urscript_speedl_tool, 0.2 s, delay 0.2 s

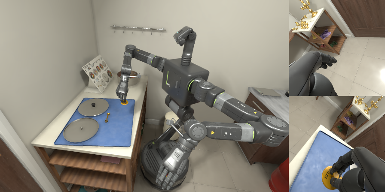R -120 582 821, -1 100 0, -18 0 -98, 4, tips 14 38 124, 24 56 126, 6 58 125, -10 43 56, -22 42 51. L 126 580 308, 0 100 0, 72 0 70, 96, tips 15 12 123, 21 -106 124, 4 -106 125, -13 -107 122, -28 -104 102. Base. Camera 747, 3 55 84, 100 -5 0

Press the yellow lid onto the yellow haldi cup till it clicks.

speedl(in_tool([-0.076, -0.231, -0.001, 0.00, -0.02, 0.35]), a=5) # right
rq_move(255) # right
set_thumb([0.000, 0.000, 0.000]) # right
set_index([0.000, 0.000, 0.000]) # right
set_middle([0.000, 0.000, 0.000]) # right
set_ring([0.000, 0.000, 0.000]) # right
set_little([0.000, 0.000, 0.000]) # right
speedl(in_tool([0.000, 0.003, -0.001, 0.00, 0.00, 0.00]), a=5) # left
rq_move(0) # left
set_thumb([0.000, 0.000, 0.000]) # left
set_index([0.000, 0.000, 0.000]) # left
set_middle([0.000, 0.000, 0.000]) # left
set_ring([0.000, 0.000, 0.000]) # left
set_little([0.000, 0.000, 0.000]) # left
set_base([0.000, 0.000, 0.00])
